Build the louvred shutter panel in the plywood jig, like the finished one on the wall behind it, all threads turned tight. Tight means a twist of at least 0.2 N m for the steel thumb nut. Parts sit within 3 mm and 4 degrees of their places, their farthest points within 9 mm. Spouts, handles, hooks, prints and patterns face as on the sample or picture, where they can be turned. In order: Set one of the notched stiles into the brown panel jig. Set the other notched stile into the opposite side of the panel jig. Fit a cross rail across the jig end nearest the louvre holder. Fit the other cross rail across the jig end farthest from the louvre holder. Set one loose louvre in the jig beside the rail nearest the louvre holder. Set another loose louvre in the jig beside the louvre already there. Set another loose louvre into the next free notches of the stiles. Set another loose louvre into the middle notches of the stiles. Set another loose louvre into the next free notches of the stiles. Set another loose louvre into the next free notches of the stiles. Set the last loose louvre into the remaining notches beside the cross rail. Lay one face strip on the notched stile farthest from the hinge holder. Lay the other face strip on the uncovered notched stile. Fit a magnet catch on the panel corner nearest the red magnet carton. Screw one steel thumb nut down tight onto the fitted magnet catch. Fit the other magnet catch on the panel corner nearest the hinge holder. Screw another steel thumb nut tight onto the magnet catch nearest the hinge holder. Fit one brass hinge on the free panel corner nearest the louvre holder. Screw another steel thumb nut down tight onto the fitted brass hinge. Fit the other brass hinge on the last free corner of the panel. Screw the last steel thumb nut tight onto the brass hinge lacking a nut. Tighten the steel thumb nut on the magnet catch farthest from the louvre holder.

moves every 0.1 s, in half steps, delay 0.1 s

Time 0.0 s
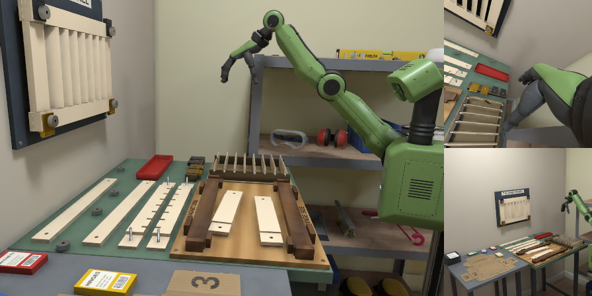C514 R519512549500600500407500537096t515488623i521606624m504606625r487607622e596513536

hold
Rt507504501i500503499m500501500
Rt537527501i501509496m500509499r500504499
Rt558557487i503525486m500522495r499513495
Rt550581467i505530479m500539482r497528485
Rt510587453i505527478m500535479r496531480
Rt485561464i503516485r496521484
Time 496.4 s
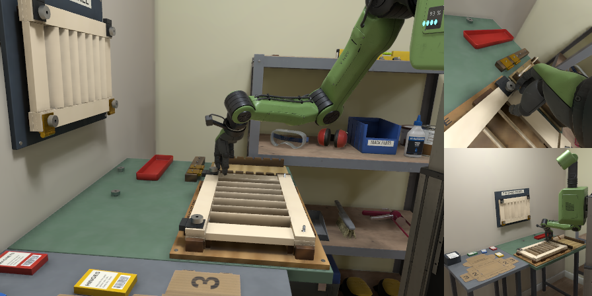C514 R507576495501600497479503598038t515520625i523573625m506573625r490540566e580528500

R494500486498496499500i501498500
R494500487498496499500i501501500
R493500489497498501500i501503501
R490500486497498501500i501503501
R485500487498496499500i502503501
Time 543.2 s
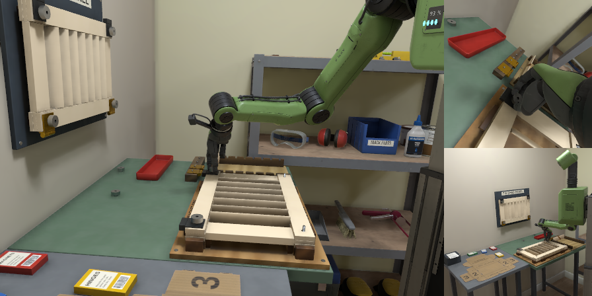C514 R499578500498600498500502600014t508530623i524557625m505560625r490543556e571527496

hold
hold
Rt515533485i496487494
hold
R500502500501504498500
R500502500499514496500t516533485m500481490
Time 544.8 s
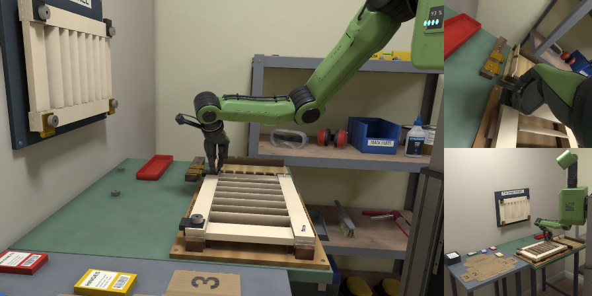C514 R500577500503600498531501595013t512530623i525560626m504557625r490543556e563526490

R497500501
R500500500t507532486i496482492m501488493
hold
hold
hold
Rt507531487i494484493m501490495
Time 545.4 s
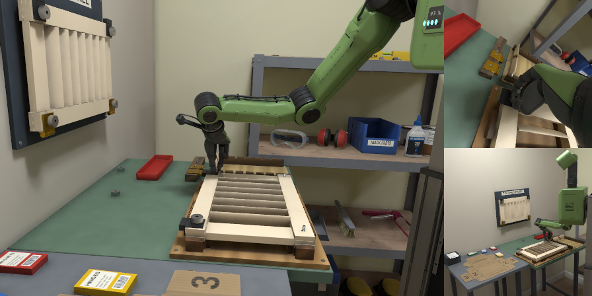C514 R500577500503600498531501595012t512531623i527560625m504555623r490543556e564527490

Rt503515495i497492497m501496498
Rt500499500i501500500m499500500
Rt500498500i501501500m499501500
Rt500498500i500502500m499503500
Rt500497500i500504500m500504500
Rt501494500i500509500m500510500r500499503
Rt503495501i499509500m502512501r500499505
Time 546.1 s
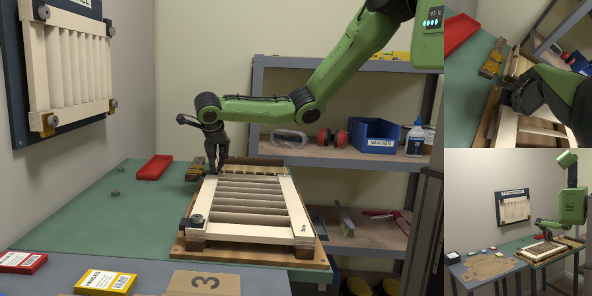C514 R500577500503600498531501595019t511527623i527562625m503559624r490543556e564526490

Rt503499501i497506500m502508501r500499505
Ri497501500m502503501r500499505
Ri498499500r500499505
Rr500499504
hold
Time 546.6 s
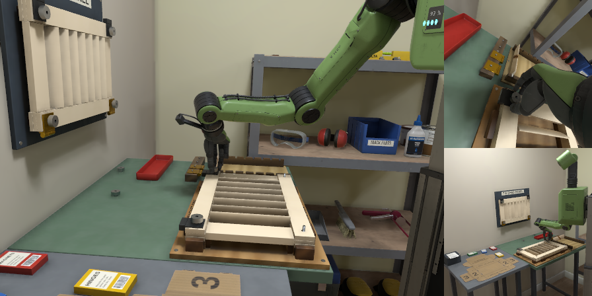C514 R500577500503600498531501595031t514524624i524570625m506569625r490541563e564526490

hold
R498484499503500509500
R498470499505500518500
R500476500504502514500
hold
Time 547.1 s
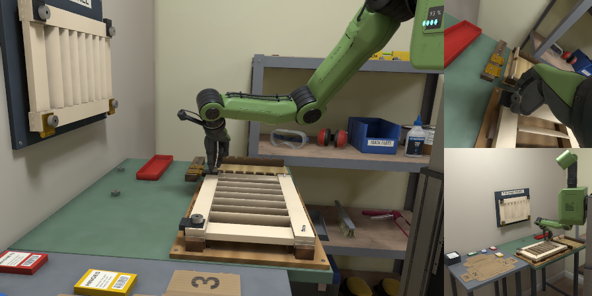C514 R499574500496600500531501595030t514524624i524570625m506569625r490541566e566526492

R500500500500500500500
hold
hold
Rt500496501i499505501m500496498
R500500500t500485502i497517502m499483486
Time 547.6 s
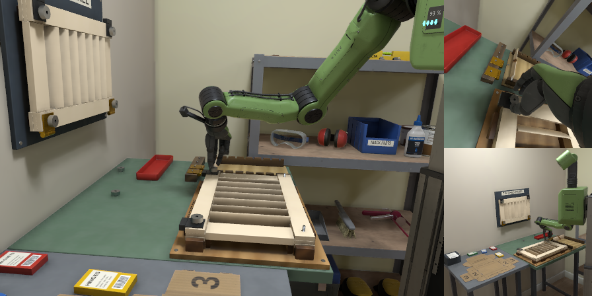C514 R499573500494600501531501595030t514524624i524570625m506569625r490541566e566526493

Rt501473501i495525501m499476469
Rt501471498i493528497m500480460
Rt500478496i494519496m501493469
Rt500489497m501498484
Rm501499494
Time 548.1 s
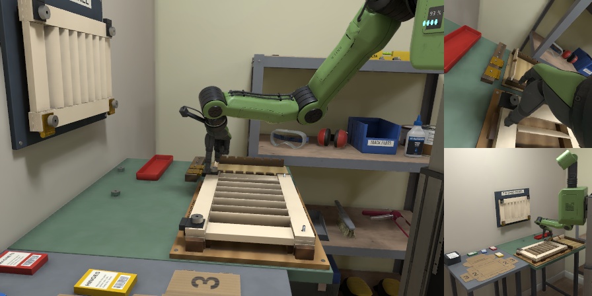C514 R499573500494600501531501595065t515493624i516602625m505543583r490541566e566526492

Ri500501500m500500495
hold
hold
hold
hold
R488488519503496499500t500512502i500494502
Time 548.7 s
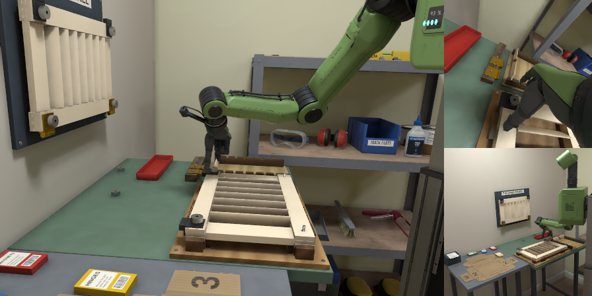C514 R499573500494600501531501595071t515488623i515606624m506544574r490541566e566526492

R475478540505492497500t500517502i500489502
R465480564508488496500t500515501i500489501
R462490578506486494500t500511500i500489500
R466508573504484493500t500510499i500490499
R475530559501484496500t500506500i500489500
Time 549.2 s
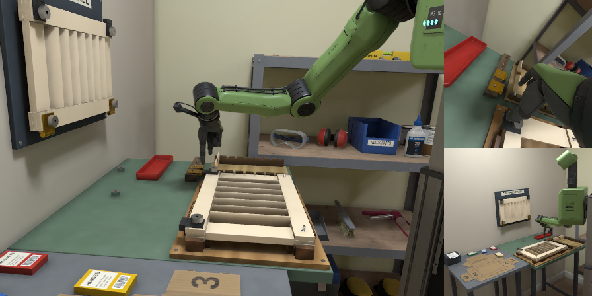C514 R492570513498600505523496597047t515506625i515592626m506544574r490541566e561521497

R484546543499484497500t500506500i500489500
R491554529497484497500t500504500i500495500
R494548517496488499500i500496500
R496536511498492499500t500503500
R498518506t500504500i500493500m500500499
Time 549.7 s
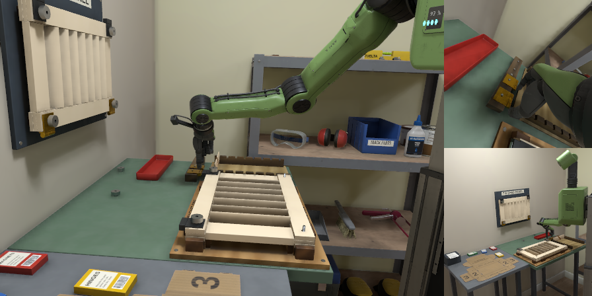C514 R488581524501600502510497600032t515515624i515579625m506544574r490541566e559520497

R500506500500498500500t500501500i500499500m501500500
hold
hold
R502512501499500502500
R503524503497500501500m499500500
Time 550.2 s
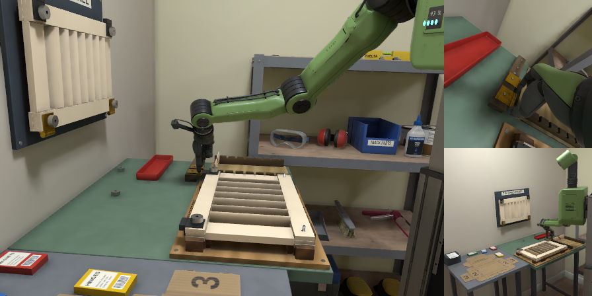C514 R488584524501600502507498600029t515517624i515577625m507544574r490541566e559520496

R504526501
R500518500497500501500
hold
hold
R500502500i499501500
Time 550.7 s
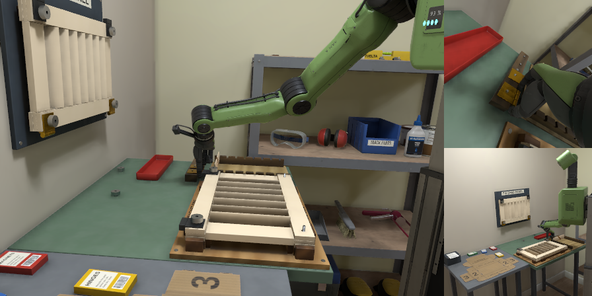C514 R488589525500600500507500600028t515516624i515576625m506544574r490541566e559521495

hold
Rt500504500i500496500
Rt500505500i500495500
Rt500505500i500495500
Rt500504500i500495500
Rt500502500i500497500
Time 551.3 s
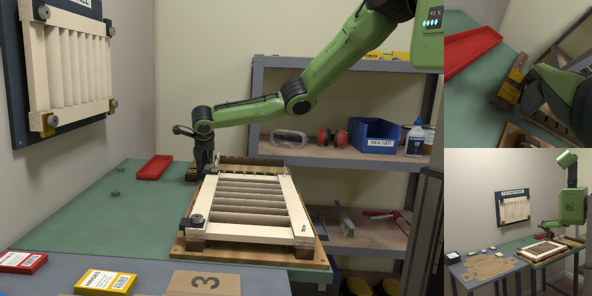C514 R488589525500600500507500600023t515520624i515573626m506544574r490541566e559521495

Rt501508498i501491498m500500498r500500499
Rt501515497i502485496m500500497r500500497
Rt501517496i502483496m500500497
Rt501518496i502483496m500500497r500500497
Rm500500497r500500497
Rm500500497
Rm500500497r500500497
